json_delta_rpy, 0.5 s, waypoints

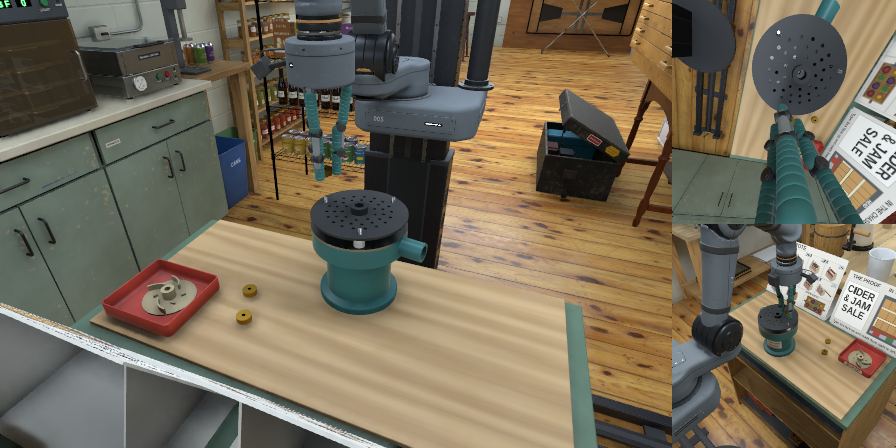R 511 -8 1061, 0 0 -100, 50 87 0, 24. Base. Camera 1078 255 1334, -78 -34 -52, -38 92 -2

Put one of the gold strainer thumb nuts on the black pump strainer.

{"arm": {"position": {"x": -1.7, "y": 0.6, "z": -38.9}, "rotation": {"roll": 0.0, "pitch": 0.0, "yaw": -0.2}, "grip": 0.11}, "base": {"forward": 0.1, "left": 0.0, "turn_left": 0.0}}
